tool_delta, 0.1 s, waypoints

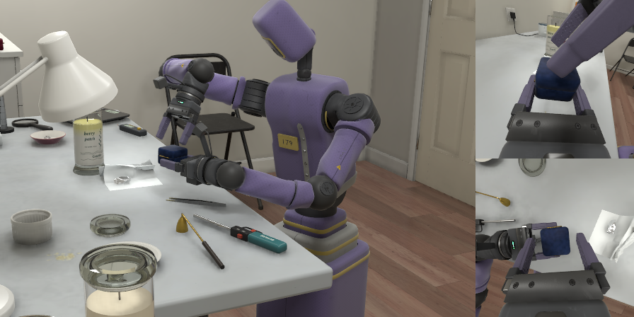R -150 420 1598, -36 82 -44, -77 0 64, 68. L -145 478 1593, -77 0 64, 64 0 77, 54. Camera 575, 0 28 96, 100 -2 0

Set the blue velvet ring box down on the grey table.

R496500506500502500500 L500500500500500502492
